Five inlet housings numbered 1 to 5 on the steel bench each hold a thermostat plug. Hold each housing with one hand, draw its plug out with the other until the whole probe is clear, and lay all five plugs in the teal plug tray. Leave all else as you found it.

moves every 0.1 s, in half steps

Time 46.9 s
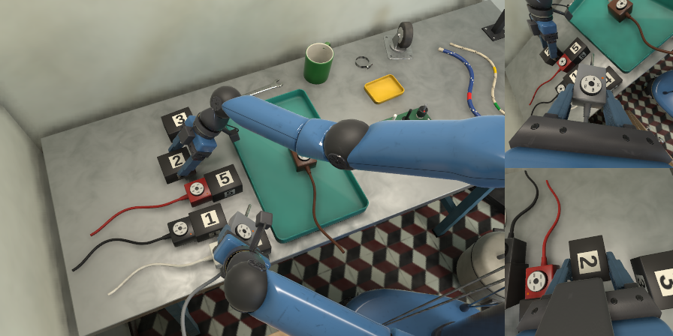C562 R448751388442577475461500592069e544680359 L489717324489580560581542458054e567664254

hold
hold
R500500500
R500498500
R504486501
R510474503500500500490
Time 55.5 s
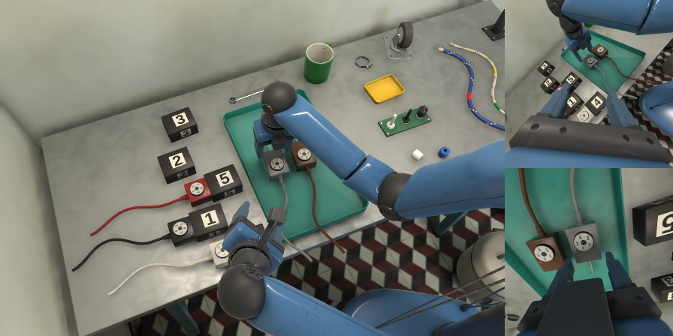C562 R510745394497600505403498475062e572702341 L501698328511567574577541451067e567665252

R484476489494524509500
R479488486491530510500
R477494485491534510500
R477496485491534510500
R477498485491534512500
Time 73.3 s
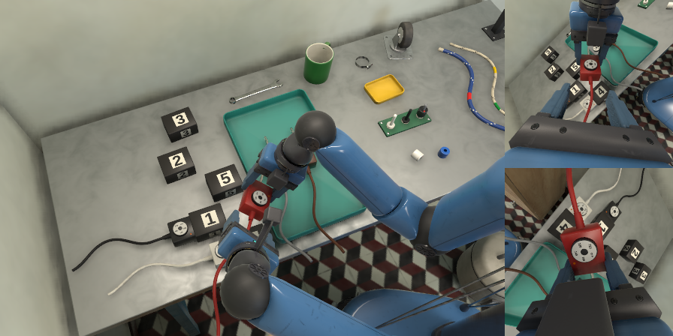C562 R501721356457590491412461528055e586708326 L496700325503573569580540455067e567666252

R536522595514478485500 L521484514506512491500
R539522593514478485500 L514492510506508493500
R539522593514478485500 L507496504
R539522593514478485500 L504498501
R539522593513476483500
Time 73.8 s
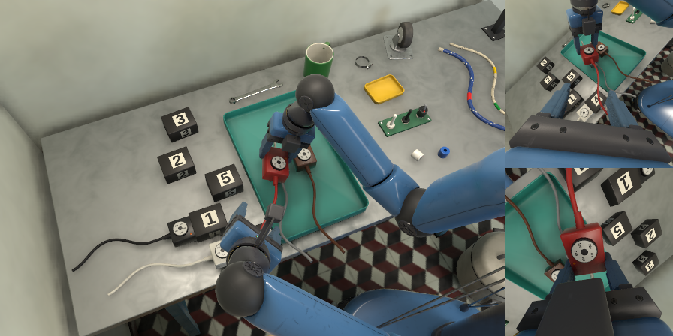C562 R511728382471596495404472503055e581706335 L500697327510569571579538452067e566664252

R538522595511476482500
R538522595511478484500 L500500500
R538522595511476484500
R537522593511476484500
R537522591509478484500
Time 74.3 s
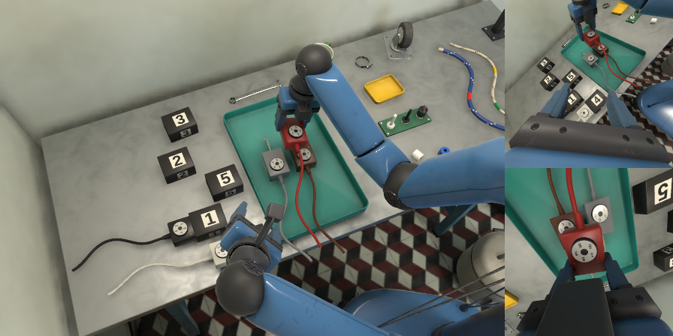C562 R522735408487599499403487479055e576701348 L500697327510569571579538452067e566664252

R535528586509478484500
R530534579508480486500
R522538558505486491500
R513542535504492495500
R506550514503496497500
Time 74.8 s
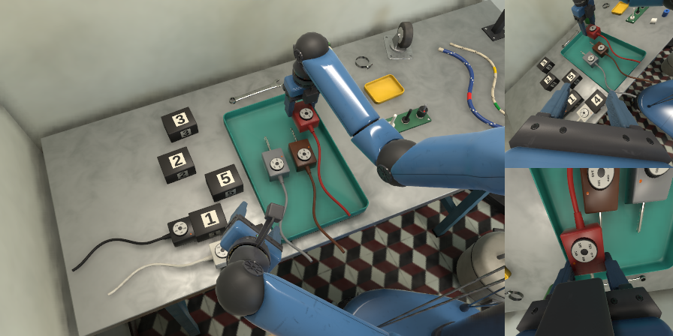C562 R529745426498600503407499464055e573696358 L500697327510569571579538452067e566664252

R501552502
R499542498
R499528498
R500512500
hold
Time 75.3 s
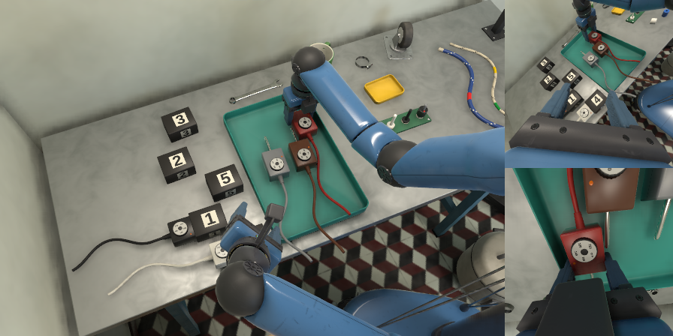C562 R529755427499600503407500463055e573697357 L500697327510569571579538452067e566664252

hold
R501498498
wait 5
R500498500500500500510
R500498500500500500507
hold
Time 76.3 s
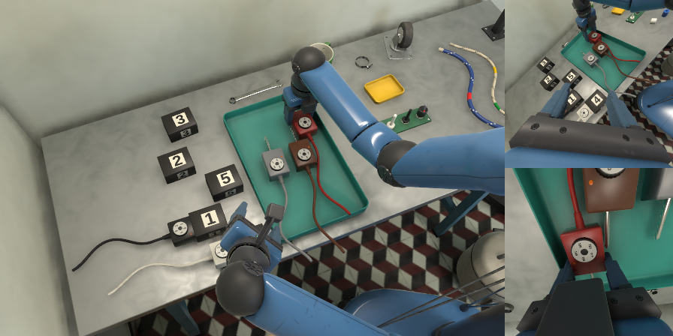C562 R529755427499600504407500463058e573697357 L500697327510569571579538452067e566664252

hold
R502492499
R502480499
R501460498500500500515
R497438495
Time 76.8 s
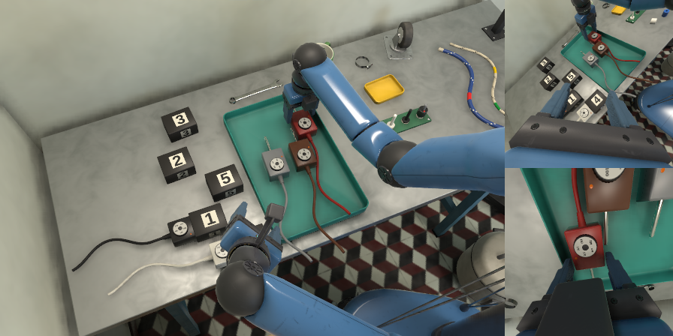C562 R529750426499600504407500463062e574697357 L500697327510569571579538452067e566664252

R491438487499506502500
R484458477497514503500
R475478462494522507500
R464486449494528509500
R460490441494534509500
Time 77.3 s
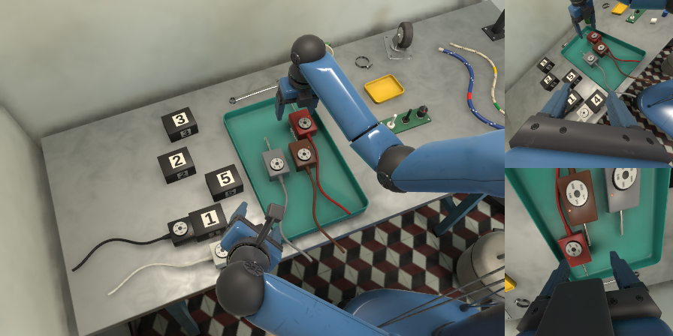C562 R524740418494600501403495478077e573698354 L500697327510569571579538452067e566664252

R456492440493536511500
R459494439491534510500
R458492441491534510500
R456494440489534509500
R456496440489536509500
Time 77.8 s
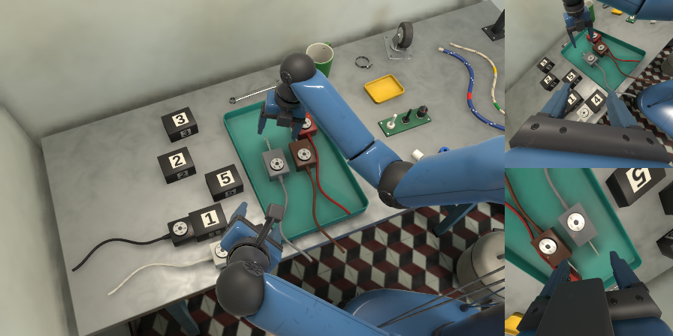C562 R511738402485599497402485513077e573701347 L500697327510569571579538452067e566664252

R459496439489536509500
R459496439487534509500
R458498441487534509500
R458500441487534509500
R458498441485534508500
